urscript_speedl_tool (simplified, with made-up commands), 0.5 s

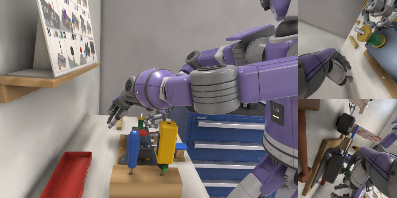R 9 316 743, -85 18 -49, 50 0 -87, 0, tips 18 36 106, 19 55 108, 7 44 67, -10 42 59. L -127 305 696, -49 87 -8, 17 0 -99, 20, tips 15 -29 125, 24 -64 126, 6 -64 125, -10 -40 66. Base. Camera 403, 2 26 96, 100 -9 0

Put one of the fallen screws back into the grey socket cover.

right: speedl(in_tool([0.008, 0.000, 0.001, 0.00, 0.00, 0.00]), a=5)
right: rq_move(255)
right: set_thumb([0.000, 0.000, 0.000])
right: set_index([0.000, 0.000, 0.000])
right: set_middle([0.000, 0.000, 0.000])
right: set_ring([0.000, 0.000, 0.000])
left: speedl(in_tool([0.000, 0.000, 0.000, 0.00, 0.00, 0.00]), a=5)
left: rq_move(203)
left: set_thumb([0.000, 0.000, 0.000])
left: set_index([0.000, 0.000, 0.000])
left: set_middle([0.000, 0.000, 0.000])
left: set_ring([0.000, 0.000, 0.000])
set_base([0.000, 0.000, 0.000])
